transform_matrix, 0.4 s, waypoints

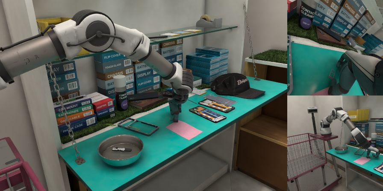R 240 -867 -2, 3 -2 -100, 80 -60 3, 26, tips 16 18 106, 16 75 108, 6 44 74, -10 40 66. Camera -432 -179 489, 73 -58 -37, -63 -77 -5
matrix: 0.598 0.801 0.026 0.240 0.801 -0.598 -0.017 -0.867 0.002 0.031 -1.000 -0.002; gripper: 0.026; thumb: 0.016 0.018 0.106; index: 0.016 0.075 0.108; middle: 0.006 0.044 0.074; ring: -0.010 0.040 0.066

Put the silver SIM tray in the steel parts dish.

matrix: 0.598 0.801 0.026 0.240 0.802 -0.598 -0.019 -0.866 0.000 0.032 -0.999 -0.009
